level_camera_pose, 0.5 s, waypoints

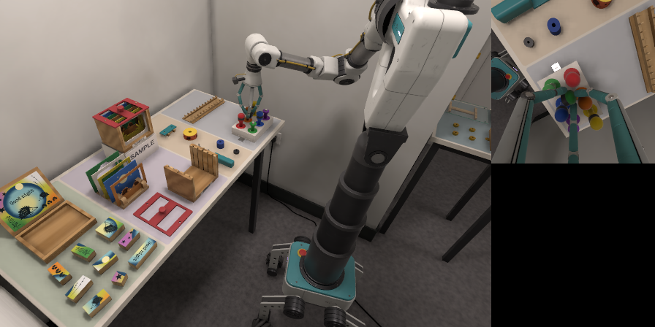R 39 697 1090, -7 100 3, -3 -3 100, 22, tips 0 -21 203, 8 4 199, -19 12 203. Base. Camera 1595, 3 68 74, 100 -4 0
R510674522493600503497497600022t500500500i500500500m500500500 B500500500

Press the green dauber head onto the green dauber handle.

R508663523475595517502483598008t500509498i495495498m508493498
